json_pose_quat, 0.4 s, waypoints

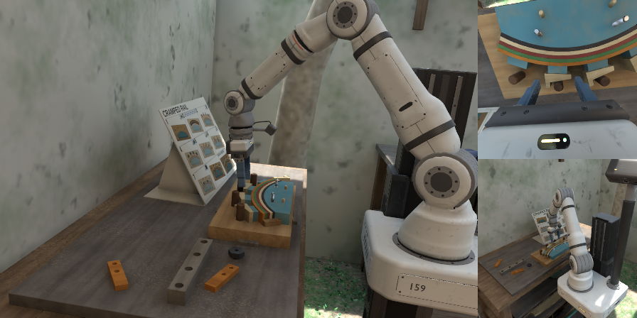R -155 -471 106, -1 14 -99, 100 3 0, 70. Base. Camera 963 -255 457, -95 -20 -25, -23 97 7
{"arm": {"position": [-0.155, -0.471, 0.106], "rotation": [0.050, -0.696, -0.715, -0.047], "gripper": 0.070}, "base": [0.000, 0.000, 0.000]}

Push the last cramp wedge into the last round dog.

{"arm": {"position": [-0.214, -0.452, 0.139], "rotation": [0.046, -0.513, -0.857, -0.028]}}
